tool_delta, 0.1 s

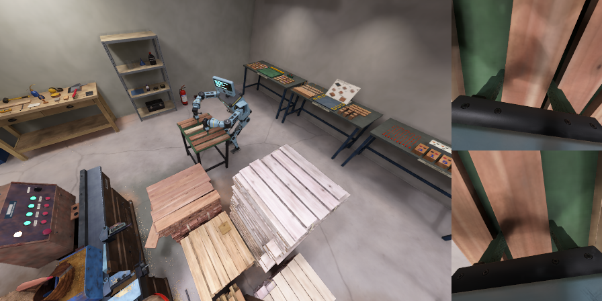R -441 1466 1927, 1 100 0, 53 0 -85, 76. L -267 1464 1657, 0 100 1, 52 0 -85, 76. Base. Camera 1490, 1 74 67, 100 -1 0

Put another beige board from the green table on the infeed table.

R502500452500500498490 L503502453500500498490 B500500500
